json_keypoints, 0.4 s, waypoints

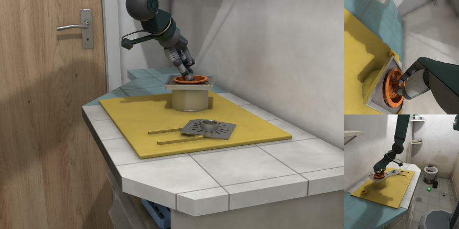R 575 291 944, 41 -20 -89, 49 87 3, 1, tips 16 35 124, 16 56 126, 7 45 63. Base. Camera 276 -839 1186, 21 94 -28, 98 -22 -1
{"arm": {"points": [526.3, 315.2, 1050.8, 570.0, 282.4, 943.5, 580.3, 300.5, 944.1], "thumb": [15.7, 34.8, 124.1], "index": [15.9, 56.5, 125.7], "middle": [6.8, 44.8, 62.5]}, "base": [0.0, 0.0, 0.000]}

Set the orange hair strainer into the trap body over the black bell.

{"arm": {"points": [526.6, 315.6, 1041.2, 570.5, 282.8, 934.0, 580.5, 300.4, 934.6], "thumb": [17.4, 45.9, 120.9], "index": [17.3, 45.5, 122.1], "middle": [6.8, 45.0, 62.2]}}
